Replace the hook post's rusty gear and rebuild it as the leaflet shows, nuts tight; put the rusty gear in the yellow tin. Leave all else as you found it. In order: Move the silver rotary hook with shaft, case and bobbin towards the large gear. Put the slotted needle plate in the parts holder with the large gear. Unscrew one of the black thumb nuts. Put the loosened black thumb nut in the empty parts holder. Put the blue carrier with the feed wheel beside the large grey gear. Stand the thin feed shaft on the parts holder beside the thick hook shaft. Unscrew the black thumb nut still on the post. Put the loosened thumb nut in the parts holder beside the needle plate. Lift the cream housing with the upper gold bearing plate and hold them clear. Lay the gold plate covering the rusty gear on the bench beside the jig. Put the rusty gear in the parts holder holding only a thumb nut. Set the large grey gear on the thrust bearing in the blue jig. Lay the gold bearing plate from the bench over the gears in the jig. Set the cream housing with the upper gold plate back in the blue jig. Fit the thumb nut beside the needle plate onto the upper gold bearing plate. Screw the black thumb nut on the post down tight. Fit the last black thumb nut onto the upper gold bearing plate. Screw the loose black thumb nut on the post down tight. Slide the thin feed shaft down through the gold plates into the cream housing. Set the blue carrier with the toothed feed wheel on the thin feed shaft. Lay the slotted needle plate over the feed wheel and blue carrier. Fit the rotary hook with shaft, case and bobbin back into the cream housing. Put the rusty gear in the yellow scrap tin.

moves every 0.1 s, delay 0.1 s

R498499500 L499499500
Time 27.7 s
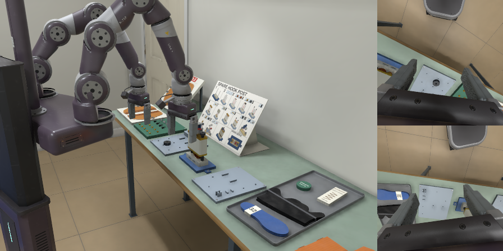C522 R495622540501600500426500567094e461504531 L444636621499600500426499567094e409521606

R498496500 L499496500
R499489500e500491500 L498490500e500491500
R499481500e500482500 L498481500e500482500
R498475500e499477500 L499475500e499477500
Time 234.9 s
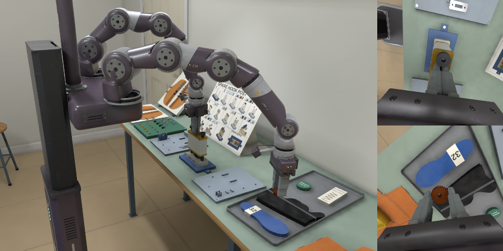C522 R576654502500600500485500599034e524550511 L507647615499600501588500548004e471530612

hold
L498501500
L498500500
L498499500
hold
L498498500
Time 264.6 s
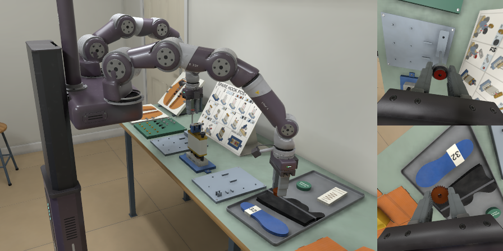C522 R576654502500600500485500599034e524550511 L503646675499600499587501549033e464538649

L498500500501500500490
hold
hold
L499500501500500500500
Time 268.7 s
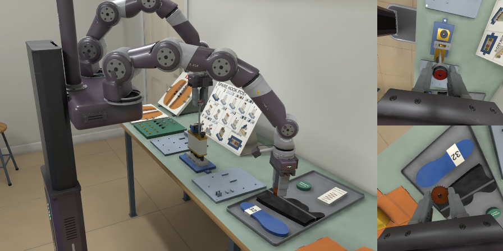C522 R576654502500600500485500599034e524550511 L511613609498600500588502548033e461508608

L498508500
L498518500
L498526500
L498528500500499499500
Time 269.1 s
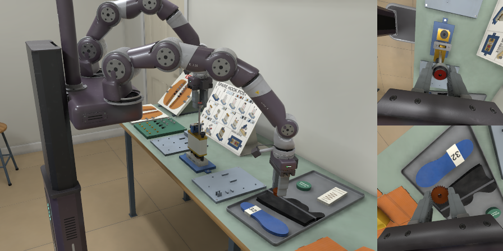C522 R576654502500600500485500599034e524550511 L511618609498600499588502548033e464512608

L498528500
L497526500500500499500
L498520500
L499512500
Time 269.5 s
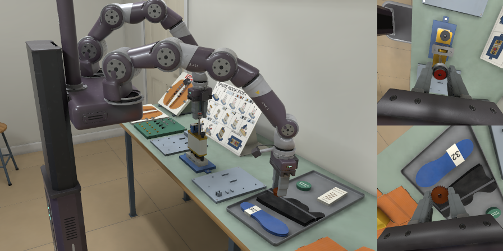C522 R576654502500600500485500599034e524550511 L510630608499600499587501548033e467519608

L498505500
hold
hold
hold
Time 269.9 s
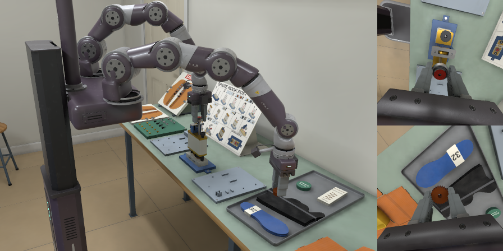C522 R576654502500600500485500599034e524550511 L511631608500600500587500548033e468520608

L498500501
L498497500
L498496500501500500500
L499496499502500501500
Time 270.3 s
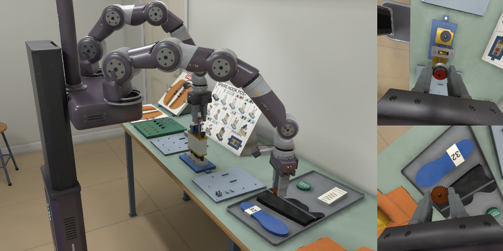C522 R576654502500600500485500599034e524550511 L511631608499600500587501548033e467519608

hold
L498499500
L498502501
L498505501
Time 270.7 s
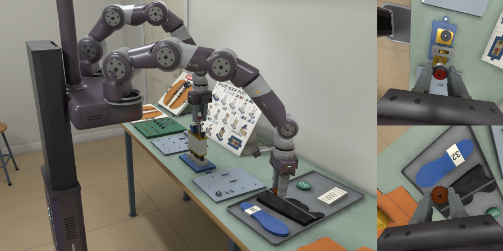C522 R576654502500600500485500599034e524550511 L511631608498600501588501548033e468520607

L498504501
hold
hold
hold
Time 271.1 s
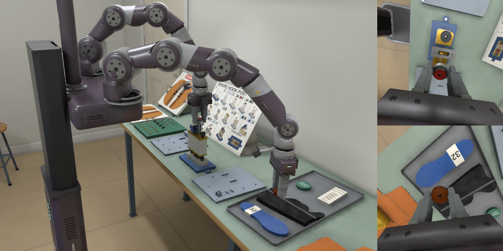C522 R576654502500600500485500599034e524550511 L511632608498600501587501548033e468521607

L499501500
L499503501499500500500
L498505501
L498506501
L498504500
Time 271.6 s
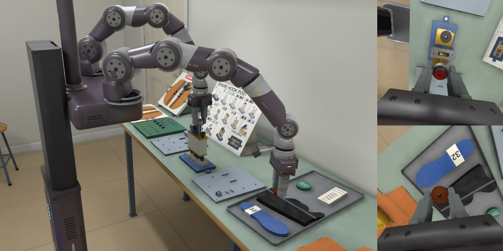C522 R576654502500600500485500599034e524550511 L511634608498600501587501548033e469523608

hold
hold
L498501500
L498503500
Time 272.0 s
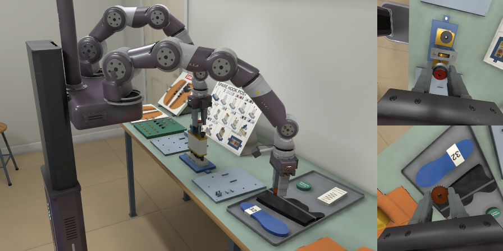C522 R576654502500600500485500599034e524550511 L511635608499600501587501548033e469523608

L498506500
L498508500
L498507501
L498505501
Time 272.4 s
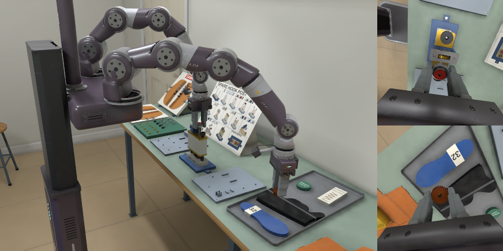C522 R576654502500600500485500599034e524550511 L511639608499600501588501548033e470526607

L498504501
L498504500
L498502500
hold
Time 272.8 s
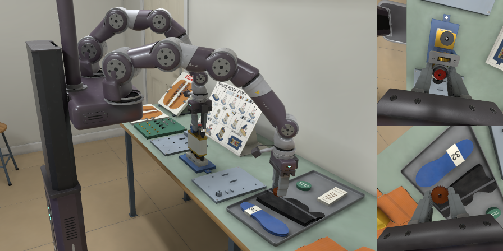C522 R576654502500600500485500599034e524550511 L511641608499600501587501548033e471527608

hold
L498505501
L498512501
L498513501
L498510501
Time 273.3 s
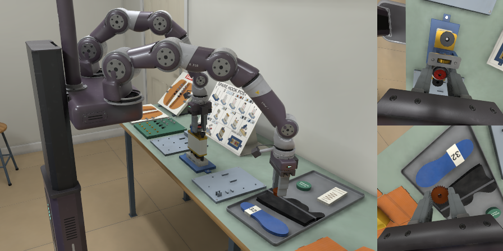C522 R576654502500600500485500599034e524550511 L511644608499600500588501548033e472530608

L498509500
L497511500
hold
hold
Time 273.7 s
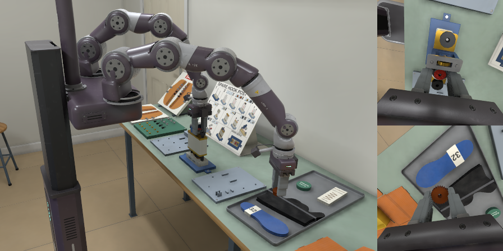C522 R575653502501600500485500599034e524550511 L511645608499600501587501548033e472531608

L497508501
L497505501
hold
hold
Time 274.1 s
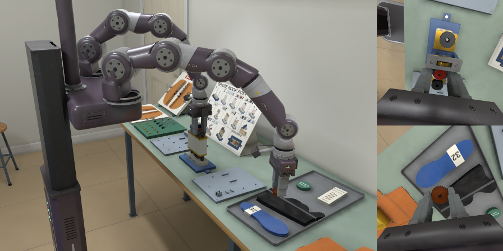C522 R576654502500600500485500599034e524550511 L511645608499600500587501548033e472531608

hold
hold
L497503500
L497501500
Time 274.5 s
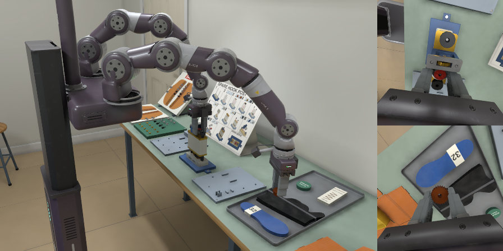C522 R576654502500600500485500599034e524550511 L511645608499600500587501548033e472531608

L497499500
L497498500
hold
hold
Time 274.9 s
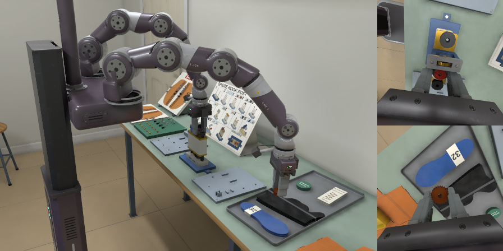C522 R576654502500600500485500599034e524550511 L511645608499600501587501548033e472530608

L498499500
L498500500500500500522
hold
L498500501
hold
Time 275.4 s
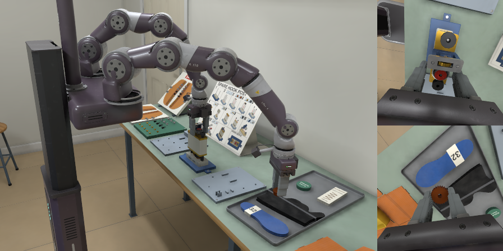C522 R576653502500600500485500599034e524550511 L511645608499600501587501548055e472531608

hold
hold
hold
L498492500
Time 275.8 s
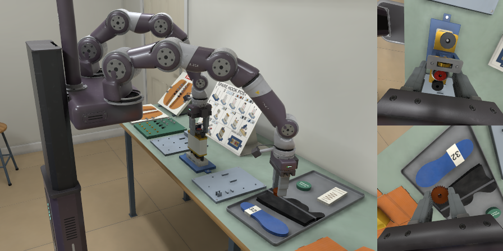C522 R576654502500600500485500599034e524550511 L511645608499600501587501548055e472531608

L498483500
L498471500500499500500
L493464502500497500500
L480465506499491500500
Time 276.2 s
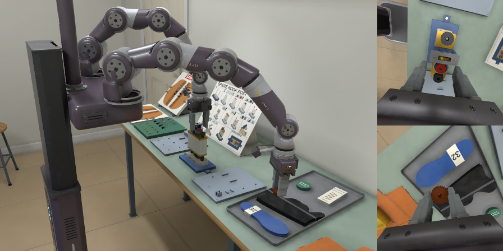C522 R576654502500600500485500599034e524550511 L510635608499600501587501550055e468522608

L466472511499484500500
L457477513499479500500
L454480514500478500500
L456482513500478500500
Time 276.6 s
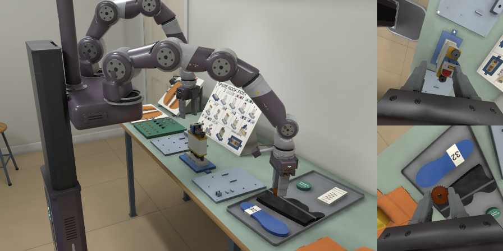C522 R576654502500600500485500599034e524550511 L494625613500600499570500571055e458508611

L460484512500480501500
L470488509499485501500
L479492507499490501500
L489496504
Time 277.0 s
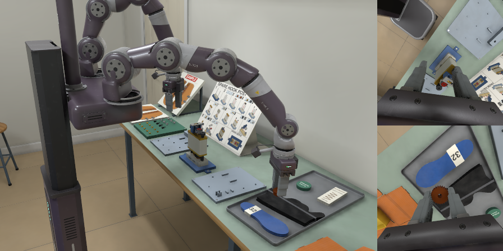C522 R576654502500600500485500599034e524550511 L481620616500600499553501585055e449501613

hold
L498499500
hold
hold
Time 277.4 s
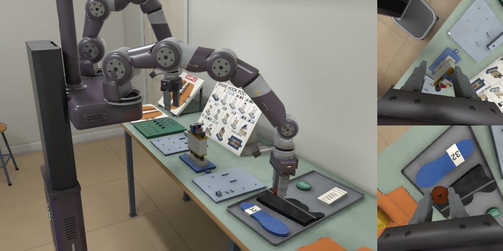C522 R576654502500600500485500599034e524550511 L481619617500600499552501585055e449500613

B500495500
B500487500
B500477500
B500468500
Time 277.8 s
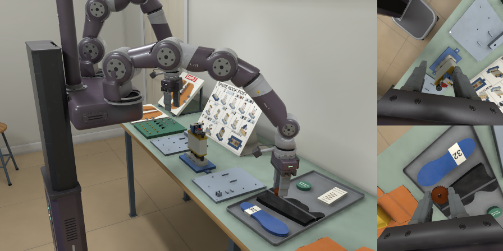C522 R578653499501600500485500599034e527550507 L482619613500600498552502585055e451501609

L501499496501499500500 B501459500
L500499497 B501451500
B500445499
B500440499
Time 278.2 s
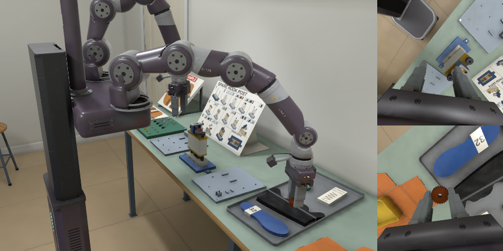C522 R588654481500600500485500599034e536550490 L492619596500600499551501586055e461500592

B501437500
B501436500
B500435500
B500435500
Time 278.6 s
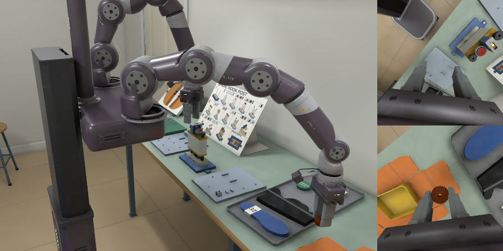C522 R601654457500600500485500599034e549550466 L506619572500600499551501586055e473500568

B501438500
B501442499
B500448499
B500454500
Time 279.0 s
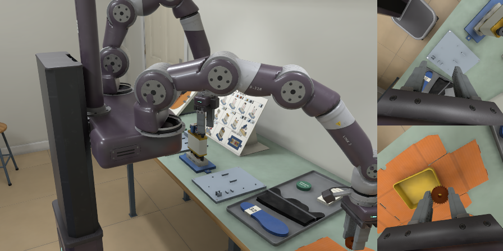C522 R613654435500600500485500599034e561550445 L518619550500600499552501586055e485500547

B500463500
B500471500
B500481500
B501490500
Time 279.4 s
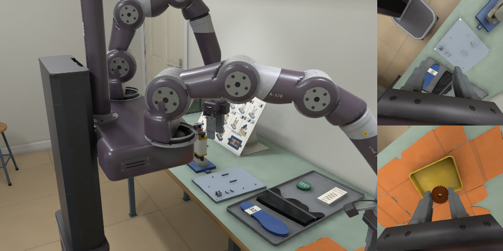C522 R619654423500600501485500599034e567549434 L524619538500600499551501586055e491500536

hold
hold
hold
hold
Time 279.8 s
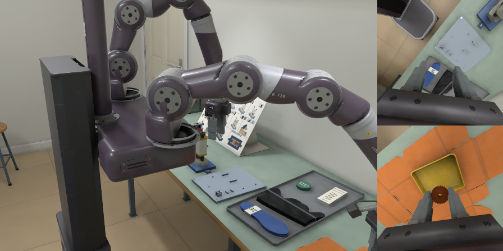C522 R619653424500600500485500599034e567550433 L524619539500600499551501586055e492500535

hold
hold
hold
hold
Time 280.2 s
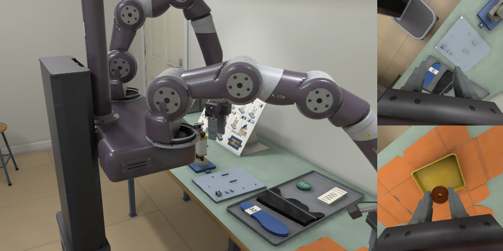C522 R619654423500600500485500599034e567550433 L524619538500600499552501586055e492500535

hold
hold
R498506500
R497515499
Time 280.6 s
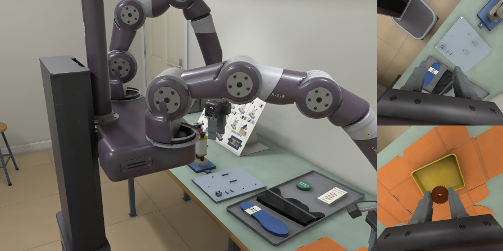C522 R619655424500600500485500599034e567551433 L524619539500600499551501586055e492500535

R496528498
R495537498500499499500
R495541499
R497538500
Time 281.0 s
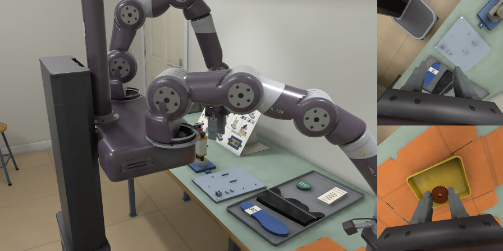C522 R618669423500600501484499599034e567565432 L524619538500600499551501586055e492500535

R498530500
R499520501
R499513501
R499508501
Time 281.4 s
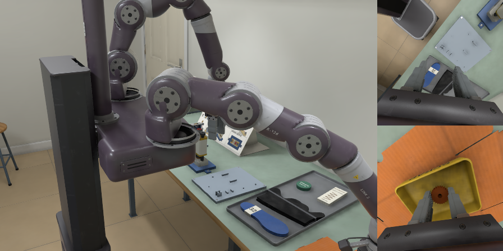C522 R617680423500600500484500599034e565577433 L524619538500600499551501586055e492500535

R499503500
hold
hold
R498501500500500500516
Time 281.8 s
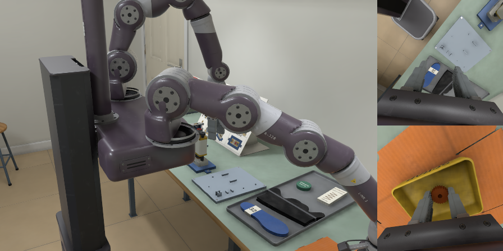C522 R618680423501600501484500599034e565579433 L524619539500600499551501586055e492500535

hold
hold
hold
hold
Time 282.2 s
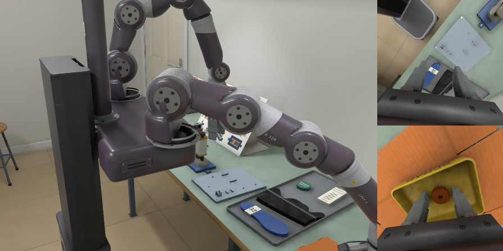C522 R618681423501600501484500599050e564579433 L524619538500600499552501586055e492500535

hold
R498497500
R498490500
R498480500
